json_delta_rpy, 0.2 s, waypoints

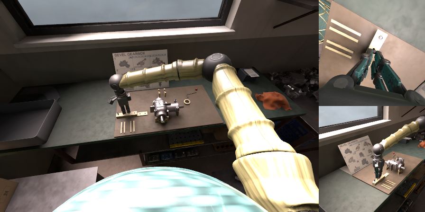R 680 202 70, -1 0 -100, 96 29 -1, 9. Base. Head -2 49. Camera 129 -3 736, 66 -2 -75, -3 -100 0

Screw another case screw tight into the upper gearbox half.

{"arm": {"position": {"x": 3.2, "y": -6.7, "z": 37.5}, "rotation": {"roll": 0.0, "pitch": -0.1, "yaw": 4.2}, "grip": 0.00}, "base": {"forward": 0.1, "left": 0.0, "turn_left": 0.0}, "head": {"pan": 0.7, "tilt": 0.0}}
